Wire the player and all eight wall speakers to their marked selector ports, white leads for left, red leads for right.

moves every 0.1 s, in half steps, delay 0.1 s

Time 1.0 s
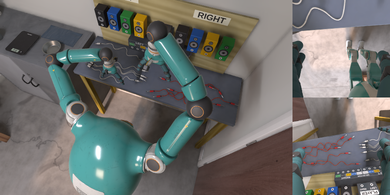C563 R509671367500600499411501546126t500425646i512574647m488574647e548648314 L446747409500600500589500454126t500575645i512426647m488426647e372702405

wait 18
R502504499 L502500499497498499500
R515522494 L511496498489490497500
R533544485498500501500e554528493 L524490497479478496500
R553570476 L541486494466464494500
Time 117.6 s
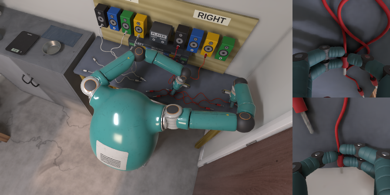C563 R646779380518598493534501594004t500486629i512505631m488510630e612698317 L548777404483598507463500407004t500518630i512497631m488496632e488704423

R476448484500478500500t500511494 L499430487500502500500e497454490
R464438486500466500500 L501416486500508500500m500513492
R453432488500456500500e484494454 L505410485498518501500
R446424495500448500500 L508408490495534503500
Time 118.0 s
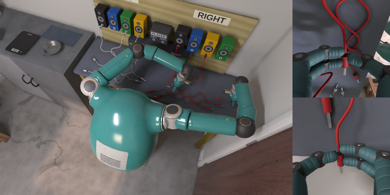C563 R641768377519598496518500598005t500486630i512505631m488510631e609695309 L548763402483598507460500408004t500518630i512497631m488496633e487695421

R440422505498442501500i500490494m500491495 L511412496493548504500
R438424513498442501500t500512493m500490495 L515418505493558504500
R440424520498442501500t500513492i500488493m500489494 L519426517494564506500
R441424526498442501500t500514491i500487492m500488493 L524442528495566508500t500486492
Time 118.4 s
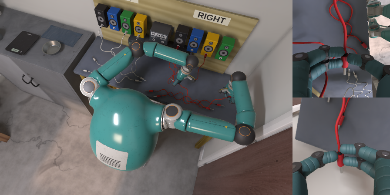C563 R628751379518598504476500597004t500486630i512505631m488510631e606694302 L550743401483598509432495427004t500518630i512497631m488496633e488687417

R442426535498442501500t500515491m500487493 L528458539495568508500t500485491i500511493m500514491
R445428544498442501500t500514492i500488493m500488494 L526484552495568508500t500483490i500512492m500515490
R449432551500440500500t500514491i500488492m500488493 L524506560498568508500m500516490
R457440561500442500500t500511493i500490494m500490494 L518530561501568509500e507516496
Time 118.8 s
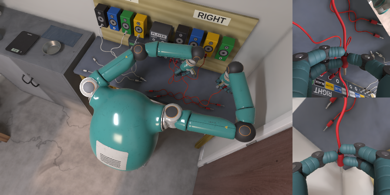C563 R615734386515598511436501577004t500486630i512505631m488510631e608693307 L556734409484598513406489469004t500518630i512497631m488496633e492687411

R466448564498446501500 L510548557501568509500
R477460567498454501500 L503556552500560507500
R488472565500462500500t500512493 L499558545500552504500t500484491i500511493m500515490
R495484554500474500500 L497552534500538504500t500487493i500509495m500513492
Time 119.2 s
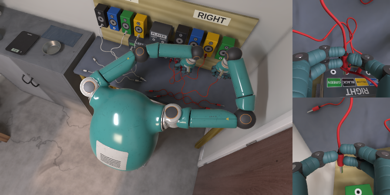C563 R607723400509598515411501545004t500486630i512505632m488510631e611692322 L559743422486597521403482517004t500517631i512497631m488496633e492692413

R503492540500484500500 L496542525502524503500
R505498525 L499528514501512502500i500509494
R504500514 L498516508
R502500508
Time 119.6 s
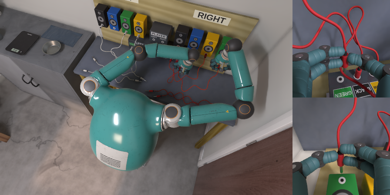C563 R607720410506599516405501532004t500486630i512505632m488510631e612691331 L558752428488596524409480536004t500518631i512497631m488496633e490697418

hold
hold
L500502500
L500500500
L499498494499494498500
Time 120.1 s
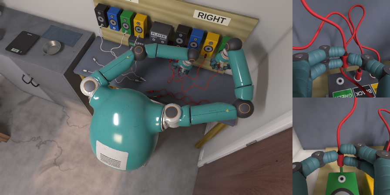C563 R607720411506598516405501532004t500486630i512505632m488510631e612691332 L558753429488596524409480536004t500518631i512497631m488496633e490697419

L498494485499488498500
L496488470501476497500
L495482456500462496500
L495478440499450494500e509480480
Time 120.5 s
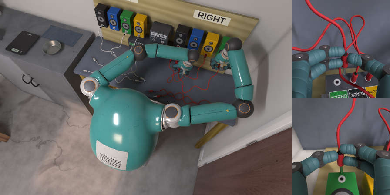C563 R607721411506598516405501532004t500486630i512505632m488510631e612691332 L557751424487597522404482523004t500518631i512497631m488496633e490696418

Re498494497 L499476428500440493500
L505478423500436493500t500486492i500510494e517484466
Ri500489493e501510502 L506490424500438496500t500484491i500511493m500514491
R500492500503498501500 L511480436503446493500t500483490i500512492m500515490
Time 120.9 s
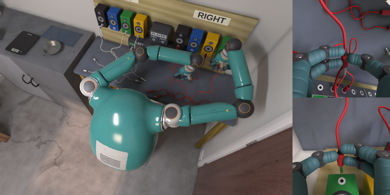C563 R607720411506598516405501532004t500486630i512505632m488510631e611690332 L557746408483597516403487479004t500518631i512497631m488496633e493694413

Ri500490494 L511496447502456496500t500482489m500516489
L510492466501470497500t500486492i500510494m500513492
L507498480499484498500
L504498491499492498500
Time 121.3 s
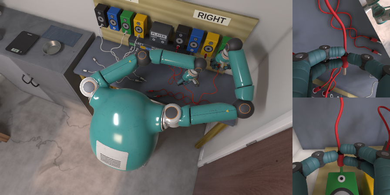C563 R607720411506598517405500532004t500486630i512505632m488510631e611690332 L559744398482598512413490453004t500517631i512497632m488496633e496693406

L501500497
hold
hold
hold
L501500506501508502500
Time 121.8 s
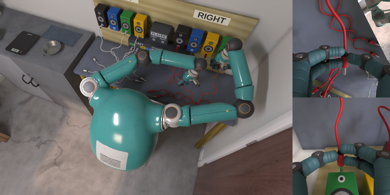C563 R607720411506598517405500532004t500486630i512505632m488510631e611690332 L559744397482598511414490451004t500517631i512497632m488496633e496693406

L504498511501516502500
L506498518499528503500
L505500525498540504500e496496500
L504502535498552504500
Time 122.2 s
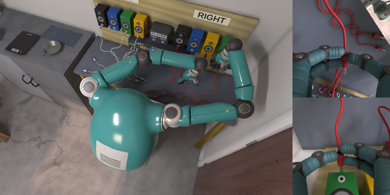C563 R607720411506598517405500532004t500486630i512505632m488510631e611690332 L560744400483598514407488465004t500517631i512497632m488496633e497693405

L505500539499558505500
L503504540500560507500
L501508541500560507500
L499512545500556507500
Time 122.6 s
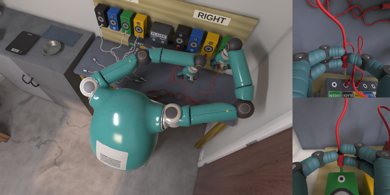C563 R607720411506598517405500532004t500486630i512505632m488510631e611690332 L561745409486597520402484508004t500517631i512497632m488496633e496693407

L497516550500546504500
L495520554502534503500
L494524557501522502500e487510529
L495524550501510502500e491510520
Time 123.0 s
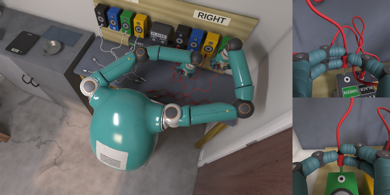C563 R607720411506598517405500532004t500486630i512505632m488510631e611690332 L561749420489596524410480538004t500517631i512498632m488495634e493695413

L494522541500504500500e494510517
L496514528
L496508516
hold
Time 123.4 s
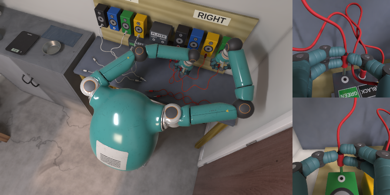C563 R607720411506598517405500532004t500486630i512505632m488510631e611690332 L560752428490596525411480541004t500517631i512498632m488495634e491697418

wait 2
L500500500
L501500502
R501500506500502500500 L504500507498498501500
R505502513502504499500 L505502513498496501500
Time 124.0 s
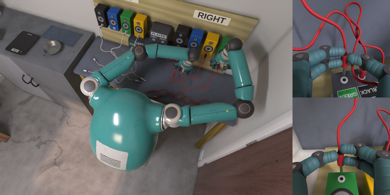C563 R607720411506598517405500532004t500486630i512505632m488510631e611690332 L560753429490596525411480541004t500517631i512498632m488495634e491698418

R508502521503504498500 L507502519500496500500
R507502524503502498500 L507502524500496500500
R506500522 L508502521
R506500518 L506500518
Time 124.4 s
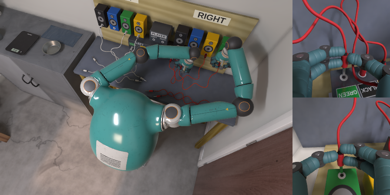C563 R609721415507598518406501534004t500486630i512505632m488510631e611691334 L561753433489597523410480538004t500517631i512498632m488495634e493700416

R505500513 L505498513
R503500510 L503500510
hold
R501500502
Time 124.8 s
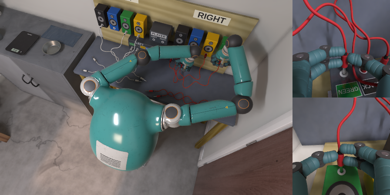C563 R610721418507598518406501534004t500486630i512505632m488510631e611691337 L562753435489597524410480538004t500517631i512498632m488495634e495701413

hold
hold
R503500505 L502500508
R504500511 L504500514
R508500521 L508500521
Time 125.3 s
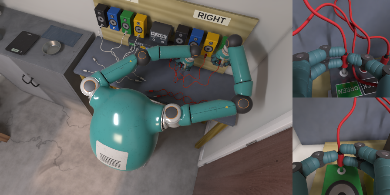C563 R610721418507598519406501534004t500486630i512505632m488510631e611691338 L562753436489597524410480538004t500517631i512498632m488495634e495701413

R509500527 L509500527t500485491i500510492m500514490
R511502531t500513492i500488493m500489494 L505502520t500483490i500511492m500515490
R511502531t500514491i500487492m500488493 L502502515t500482489i500512491m500516489
R509502523t500515490i500486491m500487492 Le512510477
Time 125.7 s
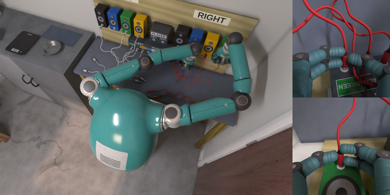C563 R612721422507598518406501534004t500486630i512505632m488510632e611691342 L564753439489597523410480538003t500517631i512498631m488495633e499704406

Le510508478
R505502513 Le509508483
Le507506484
Le507506484
Le507506484
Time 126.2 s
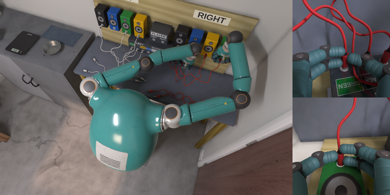C563 R612721423507598518406501534004t500486630i512505632m488510632e611691344 L564753439489597524410480538003t500517631i512498631m488495633e499705405

Le507506484
Le509508483
L501502513e509508483
Le509508480
L500504512
hold
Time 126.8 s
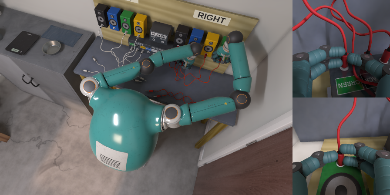C563 R612721423507598518406501534004t500486630i512505632m488510632e611690344 L564753440489597523410480538003t500517631i512498631m488495633e501706402

hold
L501504509
Le497498514
L500504507
hold
